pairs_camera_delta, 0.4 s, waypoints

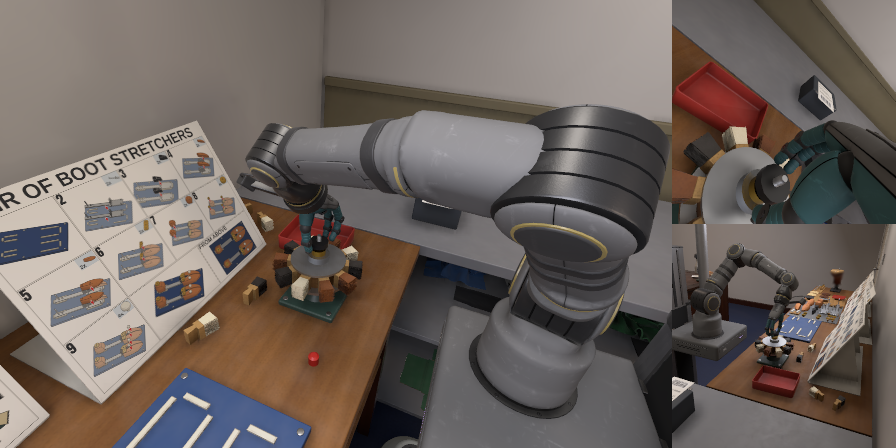R -29 29 622, -6 85 53, 60 -39 69, 42, tips 13 12 104, 20 67 106, 5 67 105. Base. Camera 486, 6 -85 -53

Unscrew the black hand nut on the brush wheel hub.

position x=+0 y=+1 z=+1 rotation rx=-2.3 ry=+26.9 rz=+16.4 grip=-11 thumb thumb_x=+0 thumb_y=+6 thumb_z=+0 index index_x=+0 index_y=-6 index_z=+0 middle middle_x=+0 middle_y=-5 middle_z=+0 | base forward=+0 left=+0 turn_left=+0.0
